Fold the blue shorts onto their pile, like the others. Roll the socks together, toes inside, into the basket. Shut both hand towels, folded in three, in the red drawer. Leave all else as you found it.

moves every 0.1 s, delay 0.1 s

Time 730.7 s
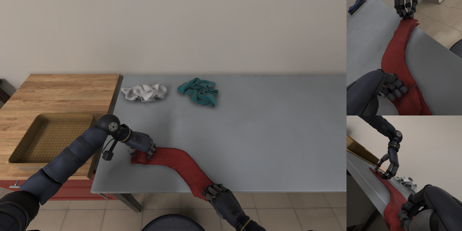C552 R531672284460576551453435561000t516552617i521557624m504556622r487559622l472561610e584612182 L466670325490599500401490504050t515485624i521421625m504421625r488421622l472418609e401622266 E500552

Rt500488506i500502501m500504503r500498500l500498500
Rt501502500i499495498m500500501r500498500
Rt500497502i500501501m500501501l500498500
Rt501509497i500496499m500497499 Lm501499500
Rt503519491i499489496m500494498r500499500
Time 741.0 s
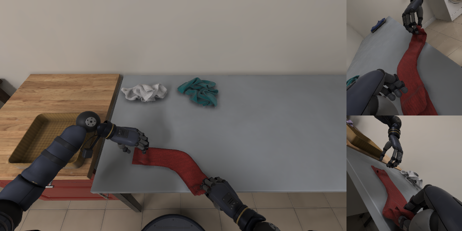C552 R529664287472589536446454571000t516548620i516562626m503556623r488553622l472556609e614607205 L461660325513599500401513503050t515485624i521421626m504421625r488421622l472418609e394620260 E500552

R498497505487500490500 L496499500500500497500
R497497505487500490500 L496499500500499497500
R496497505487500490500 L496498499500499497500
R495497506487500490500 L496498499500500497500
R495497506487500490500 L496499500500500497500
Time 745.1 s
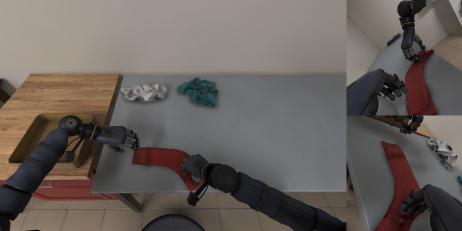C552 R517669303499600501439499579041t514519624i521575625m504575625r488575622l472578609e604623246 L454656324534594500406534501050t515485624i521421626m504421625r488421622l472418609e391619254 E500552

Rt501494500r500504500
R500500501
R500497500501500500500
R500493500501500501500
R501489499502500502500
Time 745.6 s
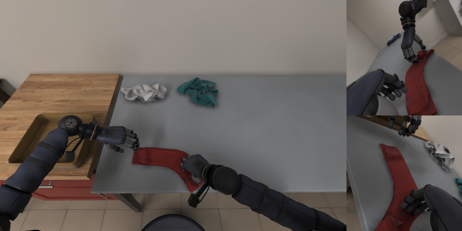C552 R517668303498600503439497579051t515513624i521579625m504579625r488580622l472582609e605623246 L454656324534594500406534501050t515485624i521421626m504421625r488421622l472418609e391619254 E500552

R501485500503500502500t500501500
R500486499503500502500t500502500
R500489499504500503500
R503492496506500505500
R507494492509500507500
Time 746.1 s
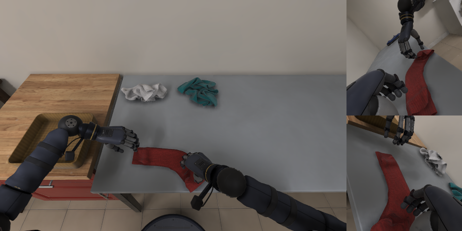C552 R517662303493599509439488579050t515514624i521579625m504579625r488580622l472582609e608621243 L454656324534594500406534501050t515485624i521421626m504421625r488421622l472418609e391619254 E500552

R510495488510500508500
R511497485510500508500
R510498486508500507500
R508499489506500505500
R504500495
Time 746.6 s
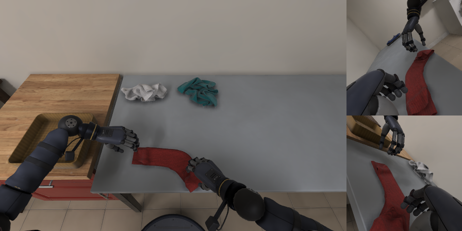C552 R521659297480595526442467575050t515514624i521579625m504579625r488580622l472582609e616613227 L454656324534594500406534501050t515485624i521421626m504421625r488421622l472418609e391619254 E500552

R501501498
hold
hold
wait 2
R502501498499500499500t500503500i500499500r500498500l500499500
R503502496496500497500t500509499i500495500m500498500r500495500l500495500
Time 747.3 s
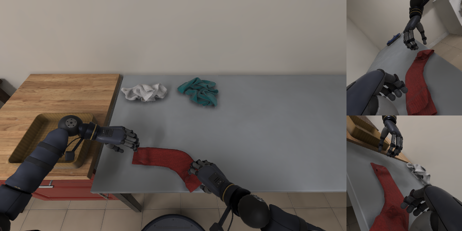C552 R522659296479594527443466574050t515514624i521579625m504579625r488580622l472582609e616613226 L454656324534594500406534501050t515485624i521421626m504421625r488421622l472418609e391619254 E500552

R504503494493500495500t500505500m500495500r500495500
R505505493492500493500t500504500i500495500r500495500l500495500
R503507495491500493500m500495500
R500509498491500494500t500506500i500496500m500499500
R499511501493500494500t499501500i500499500m500499500e494507516
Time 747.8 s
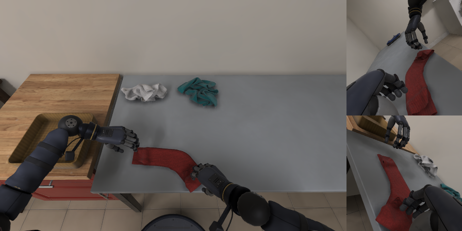C552 R524663293489599513440483578037t516521624i521572625m504573625r488573622l472575609e616614232 L454656324534594500406534501050t515485624i521421626m504421625r488421622l472418609e391619254 E500552

R499512501494500494500t500506499i500497500m500498500
R500512501495500496500t500498500i500501500m500499500
R500512500496500498500
R500509500498500499500
R500506500499500499500
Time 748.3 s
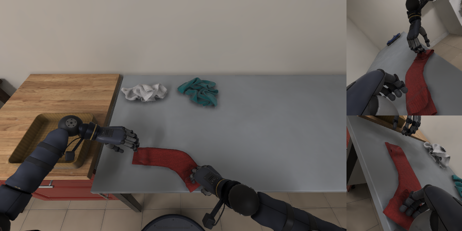C552 R525669293497600504439495579033t515523624i521571625m504572625r488573622l472575609e614616236 L454656324534594500406534501050t515485624i521421626m504421625r488421622l472418609e391619254 E500552

R501503499
R503502496
R505502493501500501500i500501500
R507502491
R508501490501500501500
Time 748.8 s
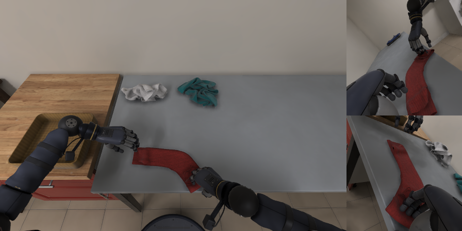C552 R526670291496600504439494579036t515522624i521573625m504573625r488573622l472575609e615615234 L454656324534594500406534501050t515485624i521421626m504421625r488421622l472418609e391619254 E500552

R508502490501500501500
R508502491501500501500i499499500
R508502491501500501500
R508502490502500501500
R508501490
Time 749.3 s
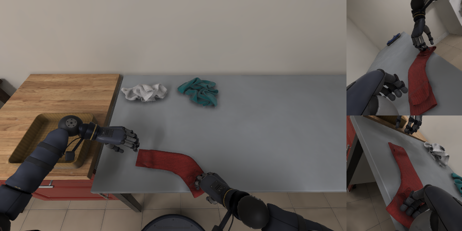C552 R530671286494600507439491579036t515522624i521573625m504573625r488573622l472575609e620609228 L454656324534594500406534501050t515485624i521421626m504421625r488421622l472418609e391619254 E500552

R507501492m500500501
R505502495501500501500
R503503497506500505500
R502504497510501508500m500499500
R502504497512501509500i501499500
